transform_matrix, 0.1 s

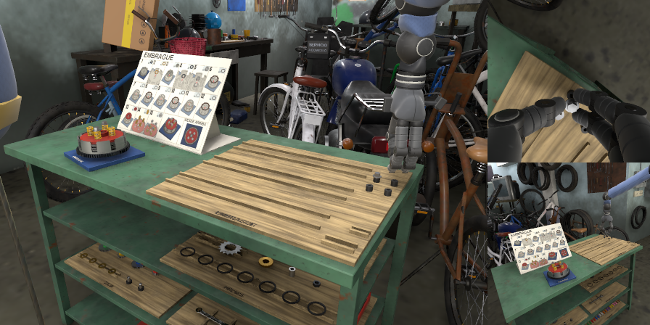R 733 -648 69, 1 0 -100, -98 -19 -1, 9, tips 0 -16 176, 15 16 178, -15 16 178. Base. Camera -171 -511 403, 90 24 -37, 25 -97 0
matrix: 0.194 -0.981 0.007 0.733 -0.981 -0.194 -0.001 -0.648 0.002 -0.007 -1.000 0.069; gripper: 0.009; thumb: 0.000 -0.016 0.176; index: 0.015 0.016 0.178; middle: -0.015 0.016 0.178
base: 0.000 0.000 0.000

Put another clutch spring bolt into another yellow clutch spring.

matrix: 0.194 -0.981 0.007 0.734 -0.981 -0.194 0.000 -0.633 0.002 -0.006 -1.000 0.085; gripper: 0.000; thumb: 0.000 -0.010 0.174; index: 0.015 0.010 0.176; middle: -0.015 0.010 0.176
